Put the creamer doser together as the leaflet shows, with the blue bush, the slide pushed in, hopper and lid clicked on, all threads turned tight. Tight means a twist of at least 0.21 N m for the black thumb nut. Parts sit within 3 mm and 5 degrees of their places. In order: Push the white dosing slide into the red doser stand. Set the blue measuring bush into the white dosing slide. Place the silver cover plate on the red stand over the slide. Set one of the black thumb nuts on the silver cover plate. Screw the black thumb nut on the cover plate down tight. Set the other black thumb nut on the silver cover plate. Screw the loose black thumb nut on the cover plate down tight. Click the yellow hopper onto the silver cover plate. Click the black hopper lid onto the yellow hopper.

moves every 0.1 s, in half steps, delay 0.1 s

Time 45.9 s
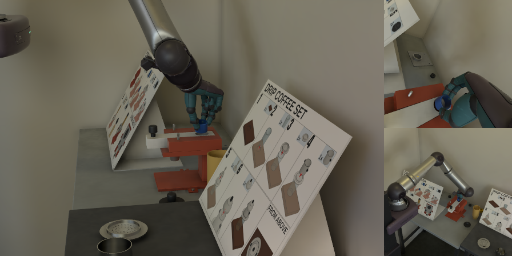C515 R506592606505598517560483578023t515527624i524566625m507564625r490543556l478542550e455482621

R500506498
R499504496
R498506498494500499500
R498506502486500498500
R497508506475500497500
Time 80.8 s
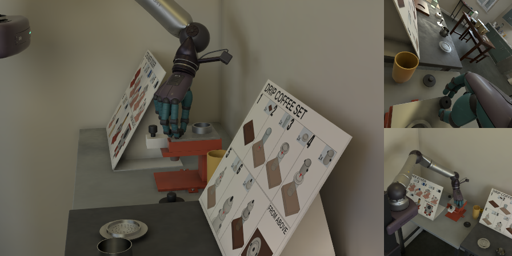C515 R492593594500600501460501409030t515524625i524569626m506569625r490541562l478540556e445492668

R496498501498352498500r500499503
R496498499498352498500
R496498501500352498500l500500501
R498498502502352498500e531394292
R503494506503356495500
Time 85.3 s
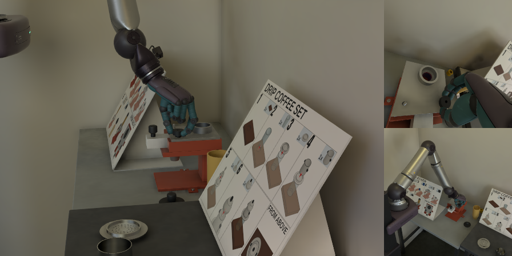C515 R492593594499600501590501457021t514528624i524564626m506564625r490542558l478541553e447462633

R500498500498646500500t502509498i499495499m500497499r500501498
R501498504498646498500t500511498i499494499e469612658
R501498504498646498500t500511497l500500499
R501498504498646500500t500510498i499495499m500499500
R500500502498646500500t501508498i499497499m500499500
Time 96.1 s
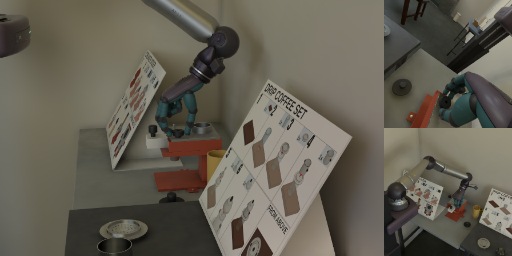C515 R492594594500600501401500484028t515525625i524569626m506567624r490543556l478542551e455499643

R500498500498358500500m500501500r500498503l501498503
R500496500498352500500m500502501r500499503l501498505
R500496498498352500500r500499506l500499504
R500496500498350500500r500499505l500500502
R498496500496350501500r500500504l500500502
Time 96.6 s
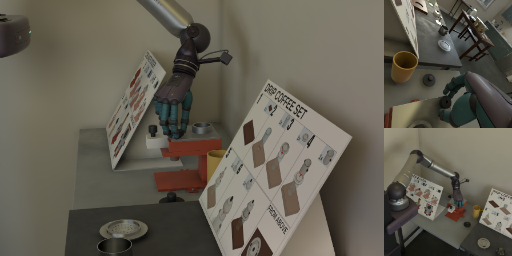C515 R492594594500600502457502410030t515524625i524570626m506569625r490541562l478540556e446492665

R498498500496350499500r500500502
R498498500498352498500r500500502l500500502
R498498500498352498500l500500502
R498498500500350498500
R501496504500352498500e527412302
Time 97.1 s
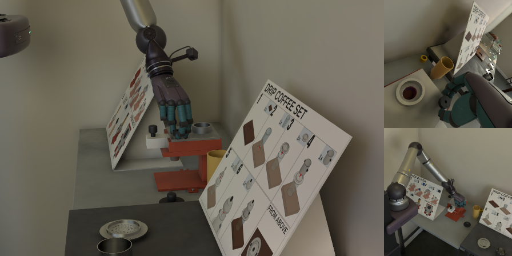C515 R491594594498600500555501417030t515524625i524570626m506569625r490541565l478540559e443474662

R501494508503354495500e518436294
R501494508503360495500l501499501
R499494506506364497500
R501494504504366497500e498500357
R500494500504364497500e504520396
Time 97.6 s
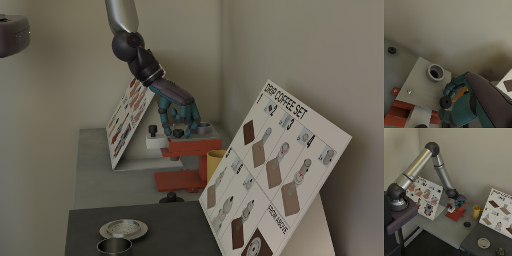C515 R492594595499600499600501500030t515524625i524570626m506569625r490541566l479539560e447461624

R498498498504360499500
R494500497502356502500
R491500495500354502500t499502499
R491500495500352502500t499503499
R491500495500352502500e531582506
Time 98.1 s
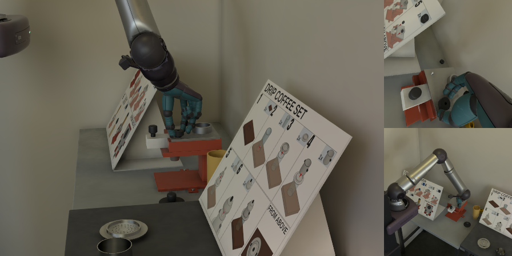C515 R492594595501600499555500583032t516523625i524570626m506569625r490541566l479539560e449468610

R493500495500352502500t499502499e533590518
R495500497500352502500
R497498496500362502500
R497498496498380502500t500499501
R498498498498414502500
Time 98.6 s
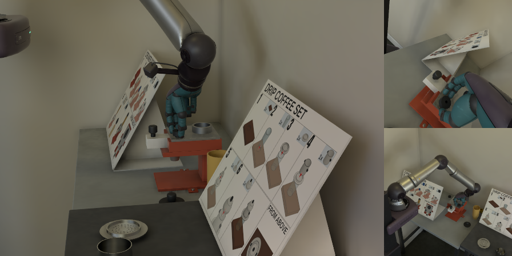C515 R492594595501600500459500591029t515525624i524570626m506569625r490541566l479539560e455484613

R498498498498450502500
hold
hold
hold
hold
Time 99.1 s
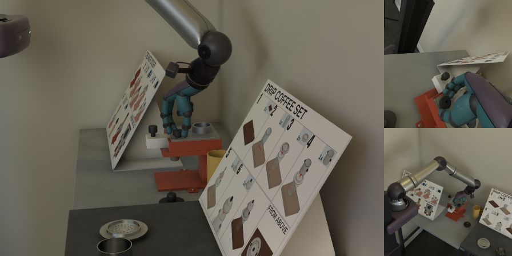C515 R492594594500600500434500575031t515524625i524570626m506569625r490541566l479539560e456489616

hold
hold
hold
R498498502
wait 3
R498500498500502500500t500504500i500496500m500497500
R498500498500504500500t500506499i500496499m500498499l500500499
R498500498500508500500t501517495i499490497m500492497r500500498l500501498
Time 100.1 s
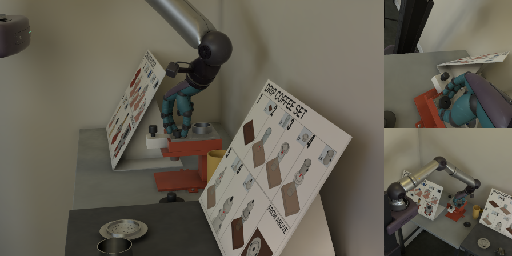C515 R492594595500600500435500576027t515526625i524568626m506568625r490541566l479539560e456489617

R498498500500514500500t500506498i500496499m500498499r500499500l500501500
R498498500502538500500t502517495i499492498m500493498r500500499l500500499
R496498501500566498500t504529489i498486496m500488496r500500497l500500497
R496498501500598498500t505535485i497483494m499485494l501500497e488454469
R498498502500622500500t505533487i497484495m499487495r500500497
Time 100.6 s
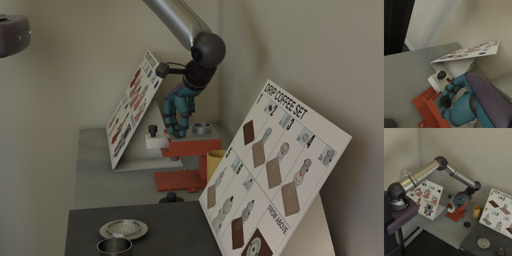C515 R492594594500600500455500589019t514529624i524563625m506564624r490540563l479539557e456487615

R498498502502638500500t505529489i498486496m499489496r500500497l501501498
R498498502502646500500t504524491i498488496m500491496l500500498
R498498502500648500500t503519494i499491497m501494498r499500497l500500498
R500498502500648500500t502514496i499494498m501497499r499501497l500500498
R500498502500648500500t501510498i499496499m500499500l500501498
